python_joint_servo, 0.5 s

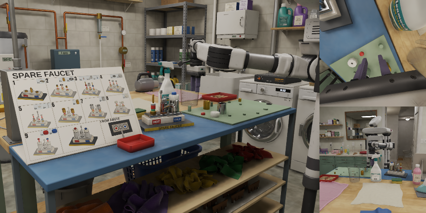R joints -61 96 83 92 84 97 66, 767 136 992, 0 0 -100, 99 -15 0, 32. Torso joints 651. Base. Camera -339 1082 1208, 82 -54 -21, -55 -84 1
arm.servo_j([-1.061, 1.670, 1.451, 1.609, 1.469, 1.687, 1.158])
arm.gripper.move(0.032)
torso.move(0.651)
base.move(0.000, 0.000, 0.000)

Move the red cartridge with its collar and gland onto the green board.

arm.servo_j([-1.244, 1.677, 1.405, 1.539, 1.473, 1.742, 1.405])
